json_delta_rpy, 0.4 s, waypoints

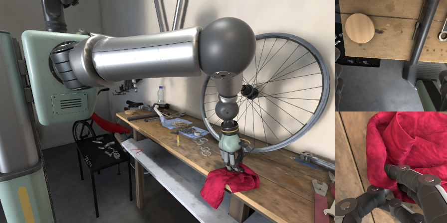R 527 -431 27, 21 -14 -97, -96 14 -23, 0, tips 0 -5 143, 23 -4 143, 0 12 149, -23 -16 138. L 520 450 214, 0 0 -100, 0 -100 0, 126, tips 0 76 145, 23 -74 147, 0 -74 147, -23 -74 147. Camera -23 -734 404, 57 77 -27, 80 -59 1

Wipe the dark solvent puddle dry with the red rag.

{"right": {"position": {"x": 15.1, "y": 46.6, "z": -2.3}, "rotation": {"roll": 0.0, "pitch": -0.1, "yaw": 0.1}, "thumb": {"thumb_x": 0.0, "thumb_y": 25.1, "thumb_z": -17.1}, "index": {"index_x": 0.0, "index_y": -8.1, "index_z": -4.4}, "middle": {"middle_x": 0.0, "middle_y": -27.3, "middle_z": -11.6}, "ring": {"ring_x": 0.0, "ring_y": -0.2, "ring_z": -0.1}}, "left": {"position": {"x": 1.2, "y": 0.2, "z": -0.5}, "rotation": {"roll": 0.1, "pitch": 0.1, "yaw": 0.1}}}
